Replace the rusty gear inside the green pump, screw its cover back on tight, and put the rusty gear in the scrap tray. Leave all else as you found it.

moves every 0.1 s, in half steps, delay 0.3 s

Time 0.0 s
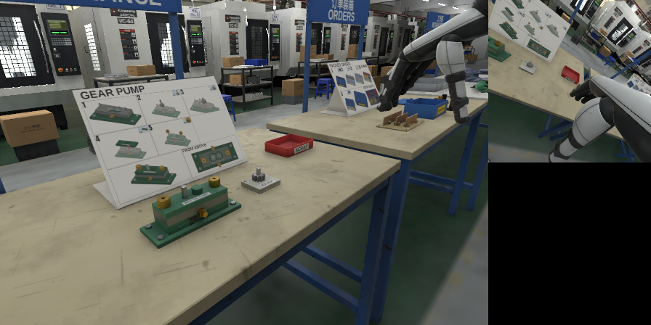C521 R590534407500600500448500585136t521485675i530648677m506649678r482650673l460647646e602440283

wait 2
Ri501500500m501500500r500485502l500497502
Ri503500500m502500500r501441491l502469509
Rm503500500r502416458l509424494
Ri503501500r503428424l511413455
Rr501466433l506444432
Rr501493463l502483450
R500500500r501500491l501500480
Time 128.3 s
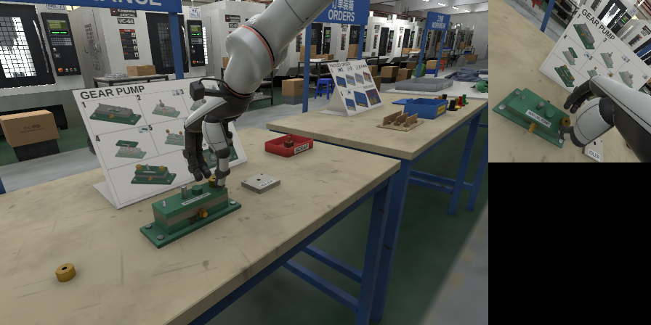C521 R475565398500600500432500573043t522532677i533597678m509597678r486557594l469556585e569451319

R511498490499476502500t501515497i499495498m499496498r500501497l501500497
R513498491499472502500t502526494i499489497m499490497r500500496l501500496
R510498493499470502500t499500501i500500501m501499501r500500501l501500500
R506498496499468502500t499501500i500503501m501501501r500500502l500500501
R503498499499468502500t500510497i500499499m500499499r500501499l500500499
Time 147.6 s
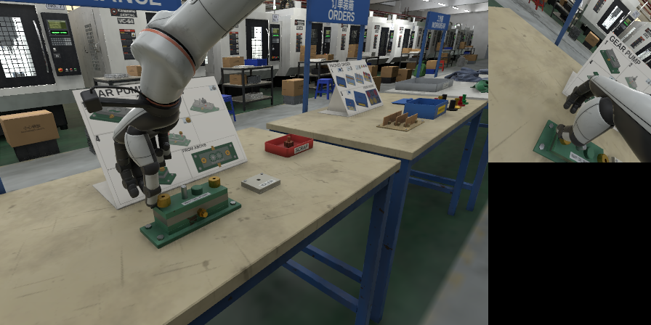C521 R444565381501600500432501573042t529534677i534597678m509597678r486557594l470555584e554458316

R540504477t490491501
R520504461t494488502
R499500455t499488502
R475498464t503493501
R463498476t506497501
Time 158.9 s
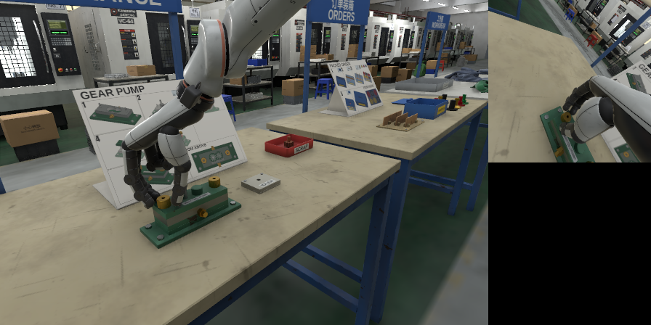C521 R454565375501600501401501515030t521540677i534592678m509592678r486557593l470556584e562454319

hold
R503498499500496500500t500503500i500497500m500498500
R503498499500490500500t500507500i500493500m500494500
R503498499500488500500
R503498499499488502500t500501499i500493499m500494499
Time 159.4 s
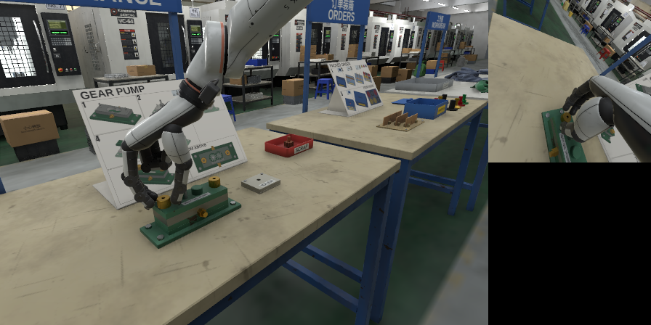C521 R454565375500600500400500499027t521542677i534591678m509591678r486557594l470556585e561456323

R501498498499488502500i499493500m500494500
R500500500500490500500t500509498i499496499m500497499
Rt502522494i498493497m500494497r499500497l500500497
R504498500t503534489i497488495m500490494r500500496l501500496
Rt503536487i497485494m499488494r500500496l501501496
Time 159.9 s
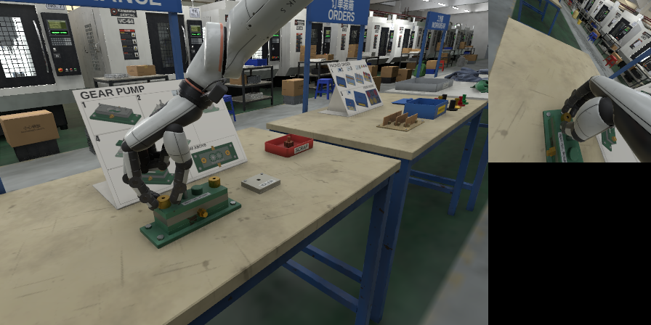C521 R454565375499600501401500488018t521543677i534582679m509583679r486557594l470556585e560458325

Rt503534488m499487494r500500496l501501496
Rr500500496l501501496
Rr500500496
Rr500501496l500501497
R501498498500506500500r500501496l500501497
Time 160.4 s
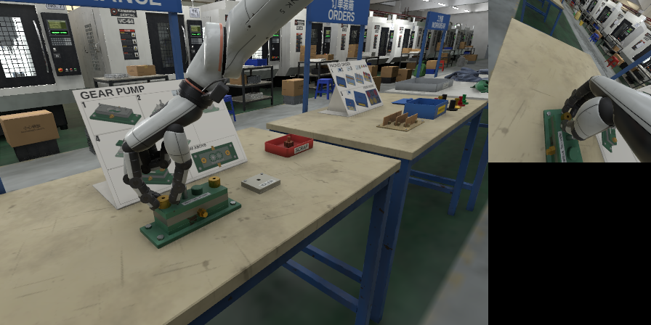C521 R454565375500600500401500487015t522547677i534583678m508583678r486557588l470557579e560458325

R501498498500516500500
R501498498500530500500r499501497l500501497
R501498498500540500500
R501498498502544501500
R501498498502546501500r500502498l500501499
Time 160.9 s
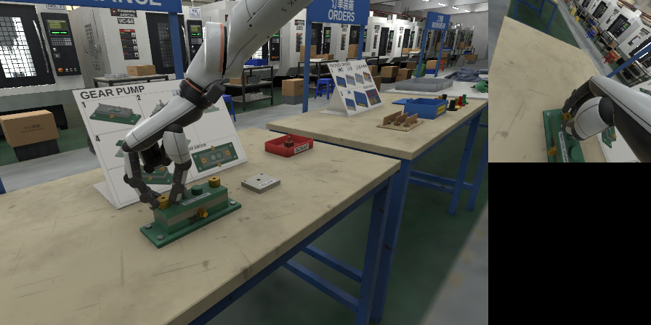C521 R454565375500600500400500495015t521547677i534583678m508584678r486558583l470558575e560458324

R501498498502542501500
R501498498502538501500
R501498498503534499500
R501498498503532499500
R501498498502532501500
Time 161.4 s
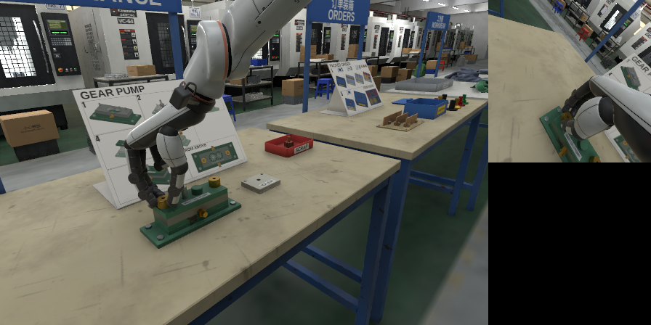C521 R454565375500600499406500535015t521547677i534583678m508584678r486560580l469560572e563453318

R501498498500532500500
R501498498501532498500
R501498498503536499500
R501498498503540499500
R501498498501548498500
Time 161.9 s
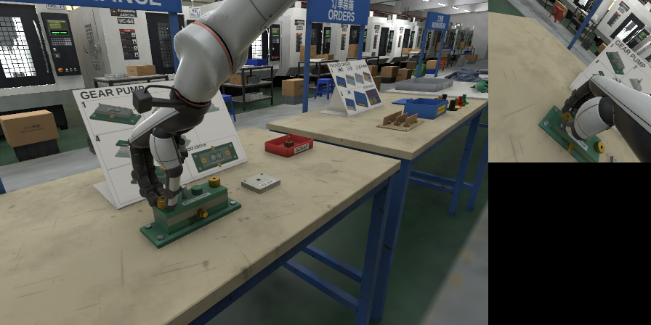C521 R454565375500600499422501562015t521548677i534583678m508584678r486560580l469560572e563452314

R500498500501556498500
R500498500503562499500
R501498498503564499500
R501498498503554499500
R502498501501536498500
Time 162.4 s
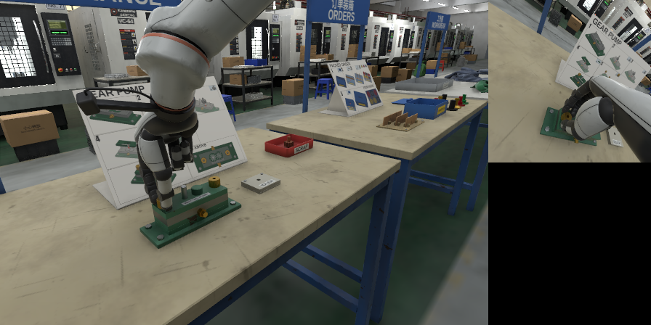C521 R454565375500600499457501590015t521548677i534583678m508584678r486560580l469560572e559454311

R502498501501520498500
hold
hold
Rt504529490i497486495m500488495r499501499
Rt502513496i499493498m500494498r500501500
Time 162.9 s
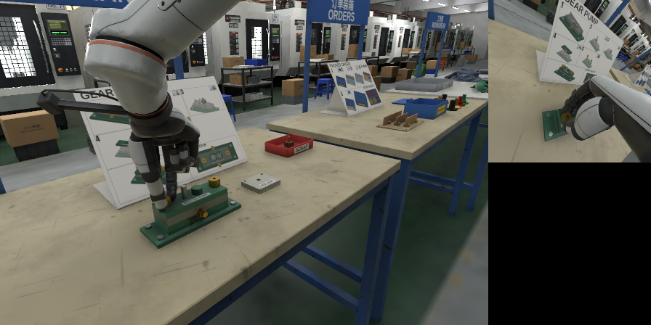C521 R454565375500600500492500600015t520548677i534583678m508584678r486560580l469560572e551458310

Rt500499500i500501500m499500500r500499500
Rm500501500r500499500
R503498499t500499500i500502500m500502500
Rt500499500i500502500m500502500
Rt500497500i500504500m500504500
Rt501496500i499506500m500506500r500499506l501497504
Rm501504500r500499505l500498504
Rt501499500i500502500r500498510l501497508
Rl500499504
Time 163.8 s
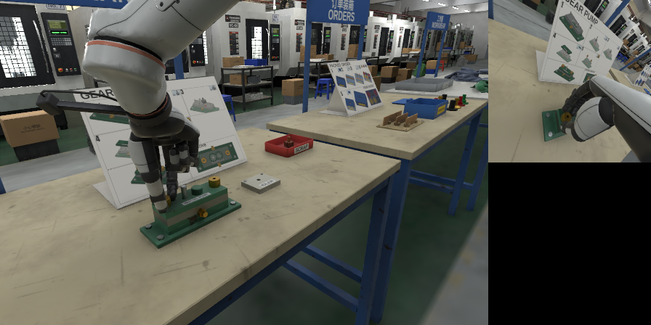C521 R454565375500600500492500600023t520543677i534587678m508588678r486559580l469560572e551459310

Rr500499506
Rr500500503l501500502
Rt500501500r500500503
Rl501500502
Rl500500503
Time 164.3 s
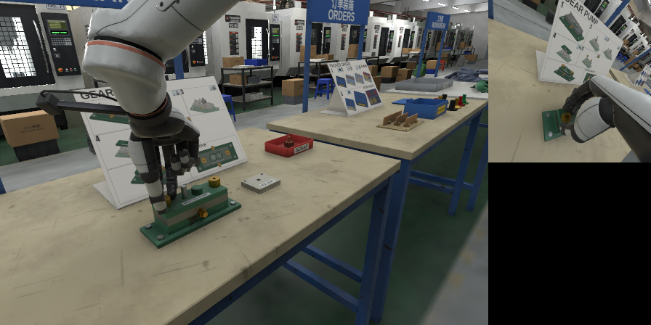C521 R454565375500600500492500600028t521541677i534590678m509591678r486557591l469556580e551459310

R503498499500492500500r500500501
R503498499500482500500
R503498499499464502500l501499501
R503498499499446502500
R504496500499438502500
R503498499499438502500
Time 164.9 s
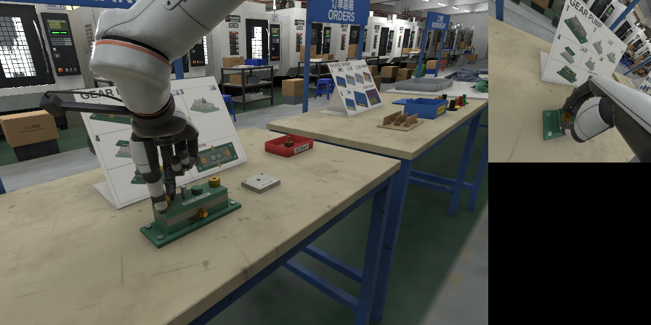C521 R454565375501600500481500598027t521542677i534590678m509591678r486557594l469556584e552458310

R503498499499444502500t500500499
R504498500498452504500
R504498502498460504500i499500500
R502496501499464502500
R503496499499468502500
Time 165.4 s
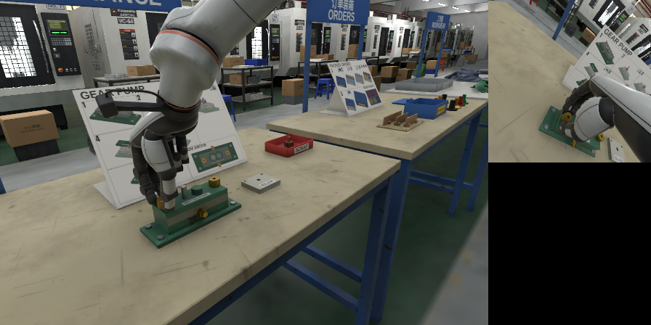C521 R454566375501600500433501574027t521542677i534590678m509591678r486557594l470555584e560453312

R504498500498470504500
R503498499497468501500
R502498501497468501500
R502496501499468502500
R502496501499464502500
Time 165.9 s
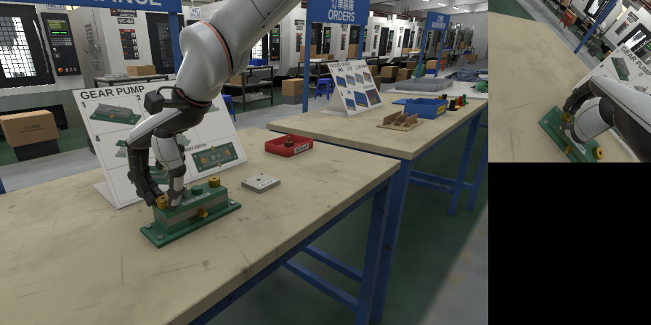C521 R454566375501600501412500548027t521542676i533590678m509591678r486557594l470555584e563452315

R501498498497458501500
R501498498496456503500
R503496499496456503500
R503498499497460501500t500504501i500494500m500494500
R501498498497472501500
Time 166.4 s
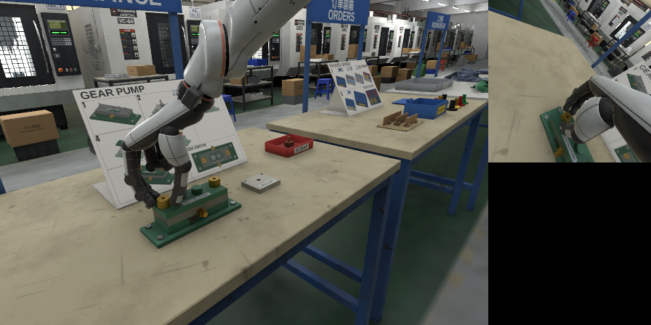C521 R454565375501600501401501514027t521542676i533590678m509591678r486557594l470555584e562454320

R503498499497484501500t500504500i500494500m500494500
R502496501497492501500t500500499i500494500m500494500
Ri500499499m500498499
Rt501513497i499495498m499495498r500500498l500501499
Rt502526493i498491496m499492495r500500496l500500497
